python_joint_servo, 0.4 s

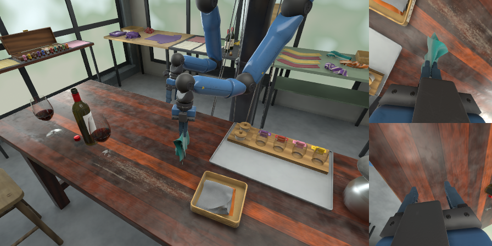R joints 13 -22 135 3 -98 -102, 337 -260 132, 26 0 -97, 97 0 26, 70. L joints -25 29 81 -5 -104 53, 581 1 165, 13 3 -99, 49 -87 4, 6. Torso joints 746. Base. Camera 1130 426 724, -64 -49 -59, -60 80 -1
right.servo_j([0.220, -0.391, 2.356, 0.058, -1.709, -1.780])
right.gripper.move(0.070)
left.servo_j([-0.439, 0.513, 1.409, -0.085, -1.814, 0.927])
left.gripper.move(0.006)
torso.move(0.746)
base.move(0.000, 0.000, 0.000)

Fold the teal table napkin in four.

left.servo_j([-0.436, 0.514, 1.409, -0.089, -1.810, 0.938])
left.gripper.move(0.007)
